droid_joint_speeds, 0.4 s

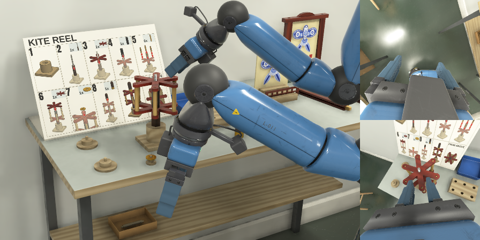R joints 7 6 119 -14 -83 -163, 574 -333 231, 63 -33 -71, -47 -88 -1, 32. L joints -5 15 104 1 -104 -3, 561 171 154, 26 -4 -97, -14 -99 0, 94. Torso joints 687. Base. Camera 525 1033 675, 2 -92 -40, -100 -3 1

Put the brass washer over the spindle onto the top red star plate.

[-0.15, -0.25, 0.17, -0.04, 0.07, 0.06, 0.53, 0.00, 0.00, 0.01, 0.00, 0.00, 0.00, 0.00, 0.000, 0.000, 0.000, 0.000]
